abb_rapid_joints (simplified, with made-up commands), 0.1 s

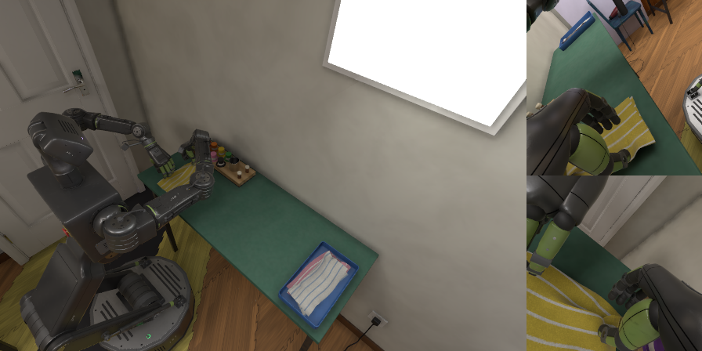R joints 80 0 -82 55 101 -62 -42, 524 129 58, 0 -2 -100, -2 100 -2, 37, tips 15 21 124, 21 72 125, 4 73 125, -12 73 122, -28 75 109. L joints 80 61 -88 119 107 -53 -41, 371 137 69, 0 -6 -100, -1 100 -6, 37, tips 15 -21 124, 21 -72 125, 4 -73 125, -12 -73 122, -28 -75 109. Torso joints 331. Base. Camera -56 -827 1076, 54 44 -72, 66 -75 5
T_ROB_R: MoveAbsJ [80.2,0.2,-82.5,55.4,101.0,-62.2,-42.2], v10, fine, tool0;
T_ROB_R: g_MoveTo 36.6;
T_ROB_R: Set_thumb [15.1,21.0,124.4];
T_ROB_R: Set_index [21.2,72.2,125.1];
T_ROB_R: Set_middle [4.4,73.0,125.1];
T_ROB_R: Set_ring [-12.5,72.9,121.8];
T_ROB_R: Set_little [-27.9,74.9,109.4];
T_ROB_L: MoveAbsJ [80.3,61.0,-88.3,118.6,107.3,-53.1,-40.6], v10, fine, tool0;
T_ROB_L: g_MoveTo 36.7;
T_ROB_L: Set_thumb [14.9,-20.8,124.1];
T_ROB_L: Set_index [20.9,-72.4,125.1];
T_ROB_L: Set_middle [4.1,-72.6,125.0];
T_ROB_L: Set_ring [-12.3,-72.8,121.7];
T_ROB_L: Set_little [-27.9,-74.6,109.3];
Set_torso [331.3];
Set_base [0.0,0.0,0.0];

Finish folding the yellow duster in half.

T_ROB_R: MoveAbsJ [78.8,1.5,-82.1,56.6,101.1,-61.7,-44.0], v60, fine, tool0;
T_ROB_R: Set_thumb [15.1,21.1,124.4];
T_ROB_R: Set_middle [4.6,72.9,125.7];
T_ROB_R: Set_ring [-12.5,73.1,121.9];
T_ROB_R: Set_little [-27.7,74.2,108.9];
T_ROB_L: g_MoveTo 36.8;
T_ROB_L: Set_thumb [14.9,-20.9,124.1];
T_ROB_L: Set_index [20.9,-72.5,125.1];
T_ROB_L: Set_middle [4.3,-73.2,125.5];
T_ROB_L: Set_ring [-12.3,-72.7,121.7];
Set_base [-0.1,-0.1,0.0];
